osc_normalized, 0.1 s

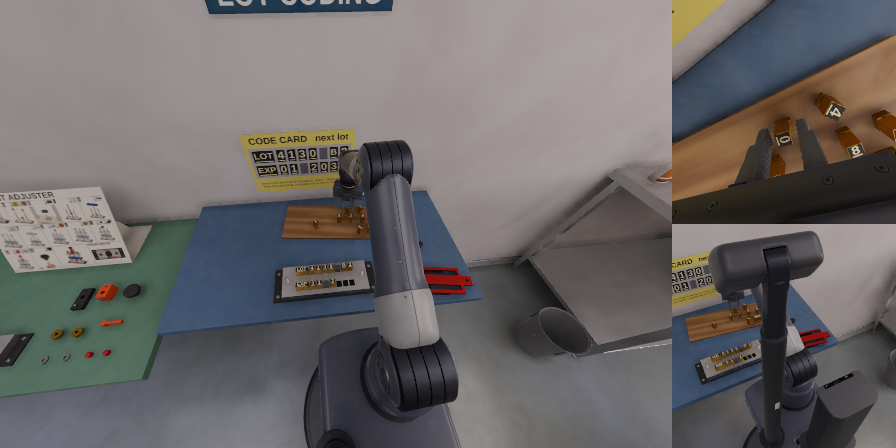R 650 29 44, -1 0 -100, -28 -96 0, 30. Base. Head -6 50. Camera 18 145 713, 63 -7 -77, -11 -99 0

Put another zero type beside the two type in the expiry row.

[0.000, 0.000, -0.010, 0.000, 0.000, 0.000, 0.45, 0.000, 0.000, 0.000, 0.000, 0.000]
